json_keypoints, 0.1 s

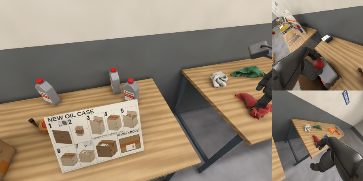R 328 -364 1221, 11 -9 -99, 75 -64 14, 58, tips 15 10 125, 24 83 125, 6 83 125, -10 40 66, -22 39 60. L 311 724 1178, 16 -3 -99, -14 -99 1, 27, tips 14 -26 124, 24 -67 125, 4 -68 125, -10 -43 56, -22 -42 51. Base. Head 0 43. Camera 72 3 1485, 73 0 -69, 0 -100 0
{"right": {"points": [314.0, -353.6, 1339.4, 298.2, -339.2, 1215.1, 357.0, -389.2, 1226.3], "thumb": [15.0, 10.1, 124.6], "index": [23.7, 83.2, 125.4], "middle": [6.3, 83.0, 125.3], "ring": [-10.0, 40.0, 65.9], "little": [-21.6, 39.0, 60.0]}, "left": {"points": [290.9, 727.1, 1296.3, 307.3, 700.3, 1178.1, 313.9, 746.9, 1177.9], "thumb": [14.4, -25.8, 124.0], "index": [23.5, -67.2, 125.4], "middle": [4.5, -68.4, 125.3], "ring": [-10.1, -43.0, 55.7], "little": [-22.3, -42.1, 51.0]}, "base": [0.0, 0.0, 0.000], "head": [-0.001, 0.759]}

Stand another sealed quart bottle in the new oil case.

{"right": {"points": [314.1, -354.3, 1339.3, 298.0, -339.6, 1214.9, 357.3, -390.0, 1226.1], "thumb": [15.0, 9.9, 124.5], "index": [23.6, 83.5, 125.4], "middle": [6.6, 83.8, 125.3], "ring": [-10.0, 40.1, 65.7], "little": [-21.1, 39.0, 59.6]}, "left": {"points": [290.9, 725.8, 1279.8, 309.2, 706.9, 1161.6, 313.7, 738.8, 1161.6], "thumb": [20.0, -67.6, 103.9], "index": [20.2, -42.9, 116.2], "middle": [4.7, -45.2, 114.9], "ring": [-10.4, -42.4, 56.0], "little": [-21.8, -41.7, 51.0]}, "head": [-0.004, 0.759]}
